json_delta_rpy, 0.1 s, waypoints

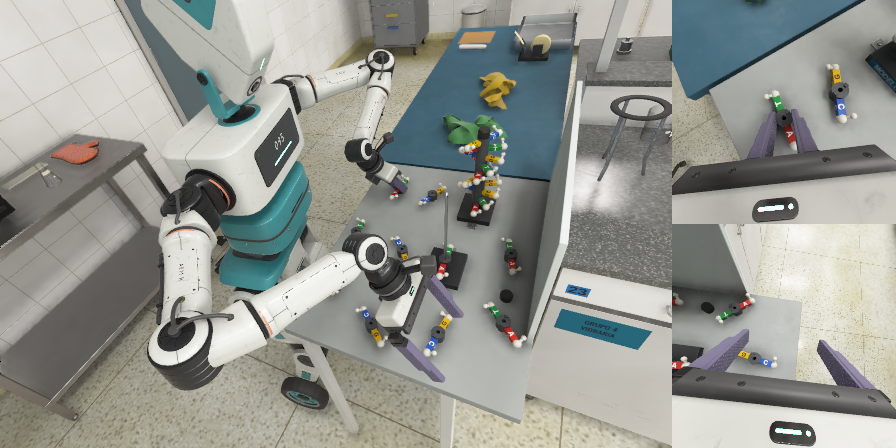R 552 -292 112, 52 -9 -85, -17 -99 0, 128. L 354 273 22, 29 45 -85, 84 -55 0, 28. Base. Camera 575 -639 780, -34 65 -68, 94 29 -20

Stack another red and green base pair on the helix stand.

{"right": {"position": {"x": -0.4, "y": 0.4, "z": 0.0}, "rotation": {"roll": -0.1, "pitch": 0.1, "yaw": 0.4}}, "left": {"position": {"x": 13.4, "y": -18.9, "z": 57.0}, "rotation": {"roll": -0.2, "pitch": -0.1, "yaw": -8.8}, "grip": 0.14}, "base": {"forward": 0.0, "left": -0.1, "turn_left": 0.0}}
